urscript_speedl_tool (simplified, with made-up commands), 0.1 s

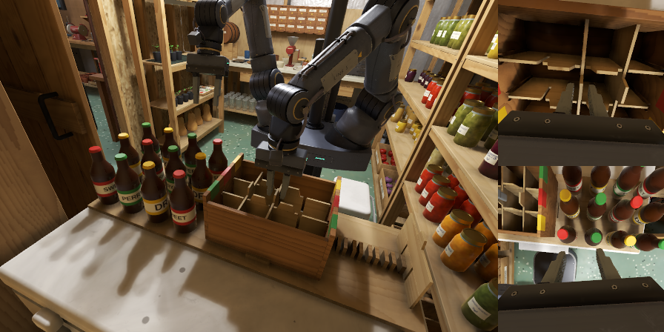R -114 212 684, -6 95 -29, -98 0 19, 49. L 89 365 465, 1 100 -1, -93 1 37, 23. Base. Camera 500, 3 53 85, 100 -5 0

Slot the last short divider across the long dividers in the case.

right: speedl(in_tool([0.000, 0.000, 0.000, 0.00, 0.00, 0.00]), a=5)
right: rq_move(141)
left: speedl(in_tool([-0.003, -0.089, -0.135, 0.00, 0.00, 0.00]), a=5)
left: rq_move(201)
set_base([0.000, 0.000, 0.00])
